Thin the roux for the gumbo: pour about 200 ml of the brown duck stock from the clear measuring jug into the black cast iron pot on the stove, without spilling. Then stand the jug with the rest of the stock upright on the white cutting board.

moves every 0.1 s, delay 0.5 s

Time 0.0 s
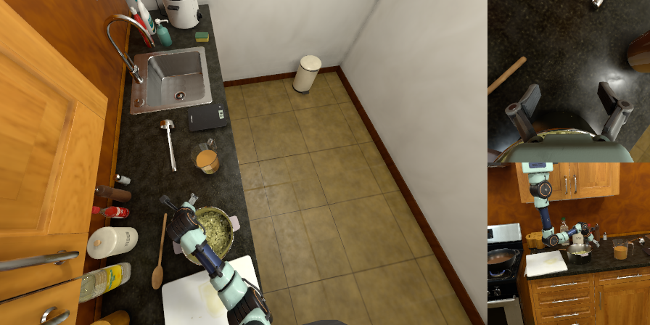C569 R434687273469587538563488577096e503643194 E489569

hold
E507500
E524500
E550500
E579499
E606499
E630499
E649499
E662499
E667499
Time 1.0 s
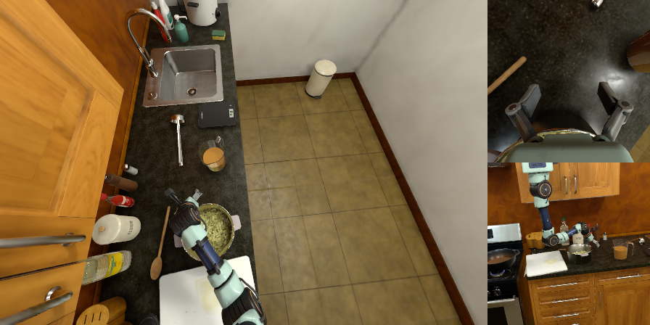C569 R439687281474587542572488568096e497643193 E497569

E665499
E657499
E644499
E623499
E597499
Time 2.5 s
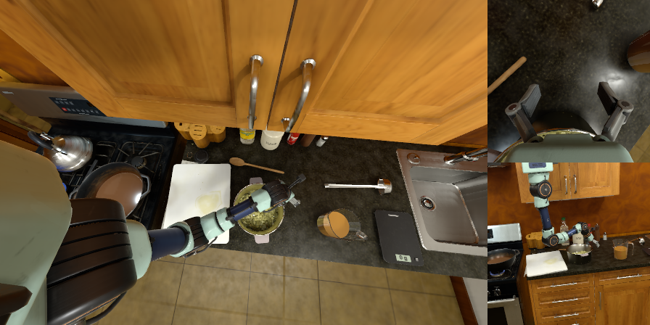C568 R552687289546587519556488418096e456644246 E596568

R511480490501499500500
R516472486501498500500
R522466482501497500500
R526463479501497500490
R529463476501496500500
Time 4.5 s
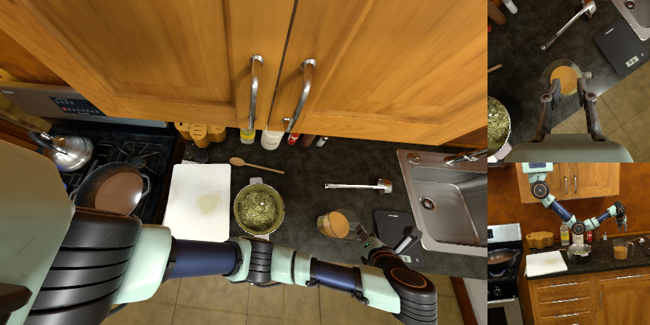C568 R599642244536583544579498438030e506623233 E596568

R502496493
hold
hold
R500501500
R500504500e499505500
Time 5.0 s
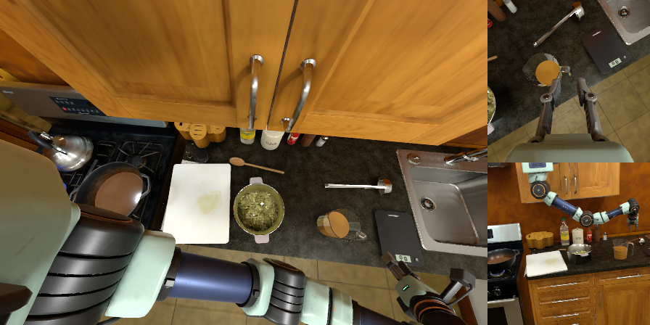C568 R608636227532581549583500444030e518607221 E596568

R500510500e499510500
R500516500e500517500
R500521500e500521500
R500526500e499523500
R500527500e499524500
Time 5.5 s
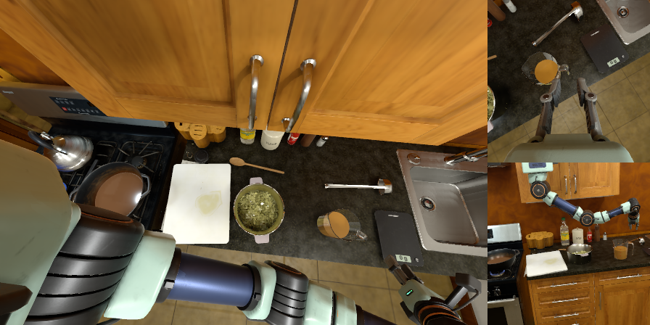C568 R608635225532581549583500444030e519606220 E596568

R500525500e499524500
R500521500e499522500
R500520500e500521500
R500522500e500522500
R500522500e500522500
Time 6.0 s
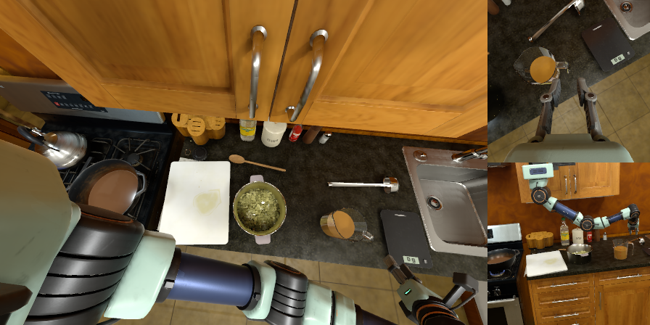C568 R608636225532581549583500444030e519605220 E596568

R500522500e499523500
R500521500e499522500
R500522500e499522500
R500519500e500521500
R500513500e501518500
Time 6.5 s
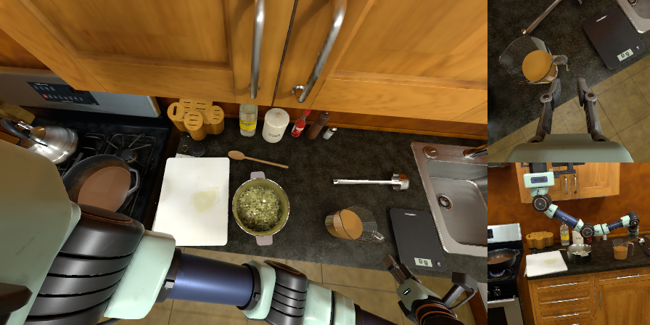C568 R608636225532581549583500444030e518606220 E596568

R500505500
R500501500
hold
hold
hold
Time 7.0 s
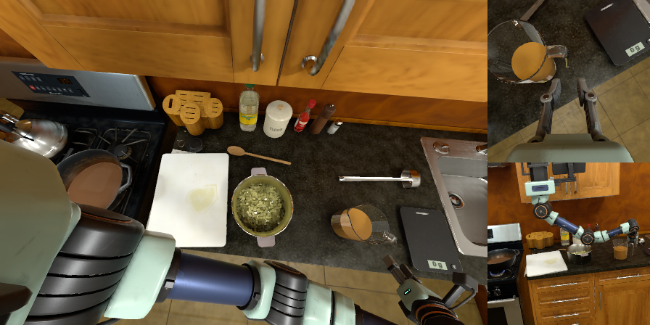C568 R608636225532581549583500444030e519606220 E596568

R501505502
R502511505
R505517510
R508521514500500499500
R510521518
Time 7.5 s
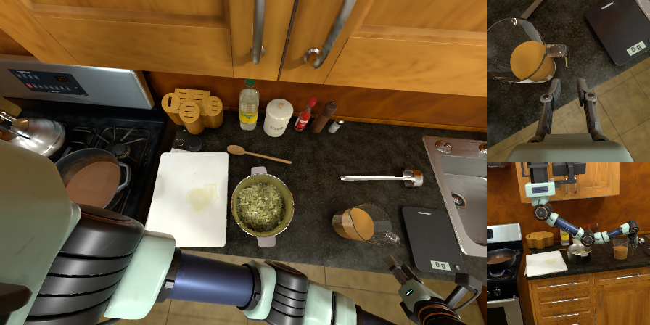C568 R608635225532581549583500444030e519606220 E596568

R511521519
R512518518
R511516516
R508512512
R506509509
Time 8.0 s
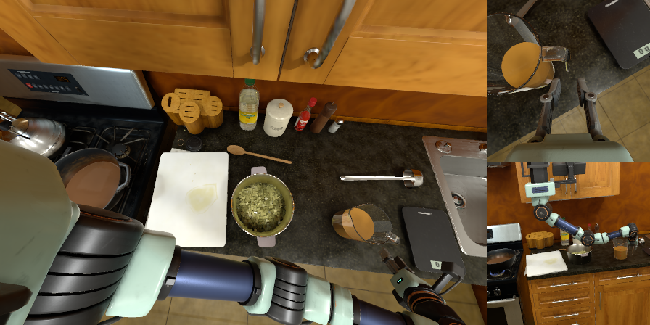C568 R611643230533581549583500445030e519606222 E596568

R506507507
R505506507
R502504505
hold
hold
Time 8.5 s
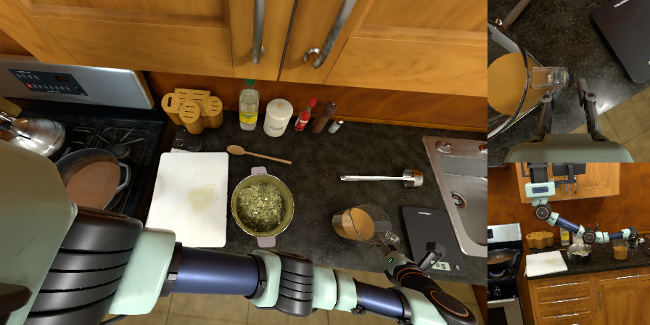C568 R616652239533581549583500445030e522603226 E596568

R500500499500500500470
hold
hold
hold
hold
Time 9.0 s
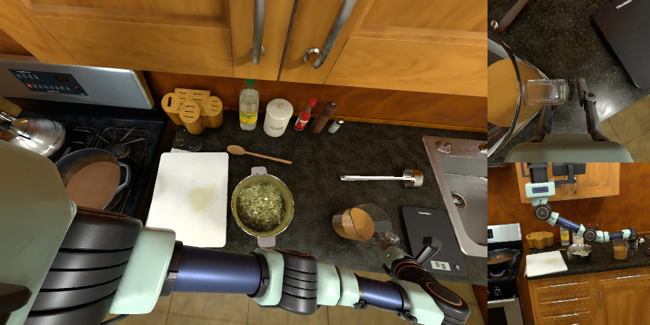C568 R618654241533581549583500444030e524601228 E596568

hold
R500500500
R501496500
R501491500500499500500
R501481500501500502500
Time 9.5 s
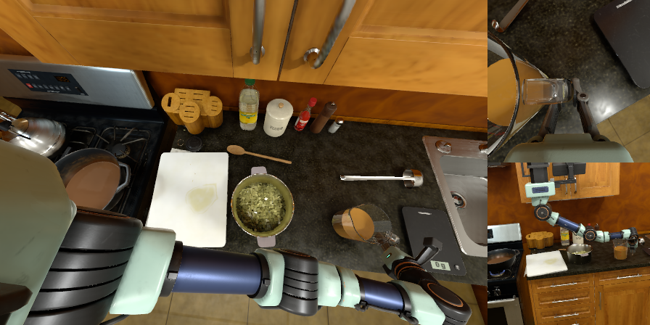C568 R618654241532581549583501444010e524601227 E596568

R501472499503500504500
R500465500
R500460499502500503500
R500462500
R501468501
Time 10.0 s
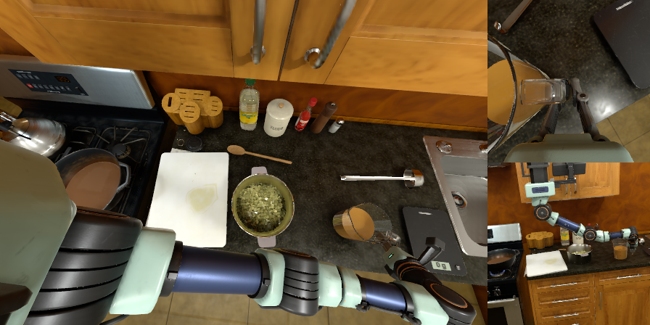C568 R618652241532581549583500445010e524601227 E596568

R500477501
R500485500
R500492500
R500496500502500502500
hold
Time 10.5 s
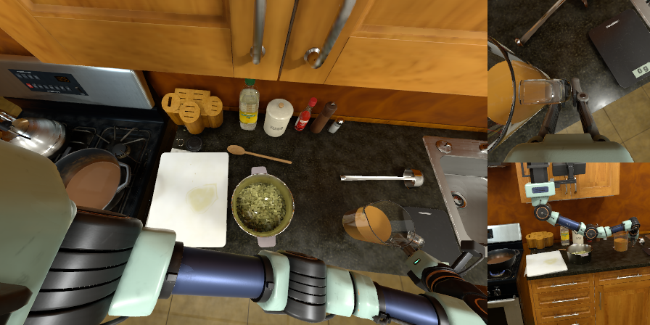C568 R618634241530581550583503445010e526597227 E596568

R500497499502500503500
hold
hold
R499499500502500502500
B497497500
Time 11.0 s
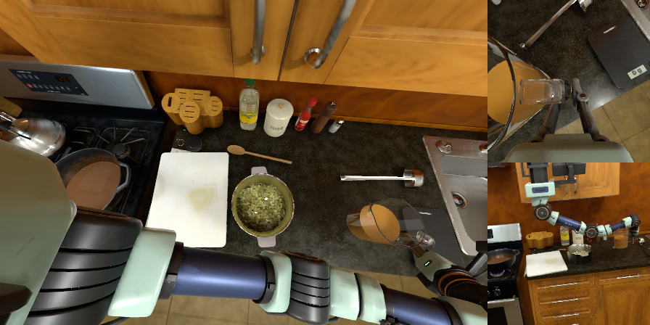C568 R618629241530581551583504445010e527596227 E596568

R500498500 B492492500
B486487500
R499498500502500502500 B481482500
B476477500
R499498499 B472472499
